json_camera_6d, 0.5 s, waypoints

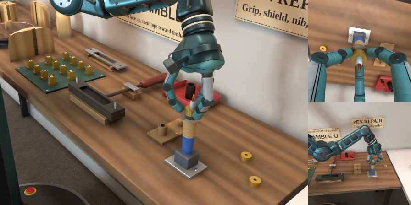R 79 9 730, -5 87 49, -36 -47 80, 32, tips 0 -25 152, 21 12 152, -21 12 152. Base. Camera 507, 5 -88 -48
{"arm": {"position": [0.079, 0.009, 0.730], "rotation": [-0.931, 0.132, -0.340, -0.360, -0.471, 0.805], "gripper": 0.032, "thumb": [0.000, -0.025, 0.152], "index": [0.021, 0.012, 0.152], "middle": [-0.021, 0.012, 0.152]}, "base": [0.000, 0.000, 0.000]}

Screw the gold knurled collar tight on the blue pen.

{"arm": {"position": [0.079, 0.010, 0.729], "rotation": [-0.589, 0.362, -0.722, -0.806, -0.318, 0.499], "gripper": 0.034, "thumb": [0.000, -0.025, 0.152], "index": [0.021, 0.012, 0.152], "middle": [-0.022, 0.013, 0.152]}, "base": [0.000, 0.000, 0.000]}
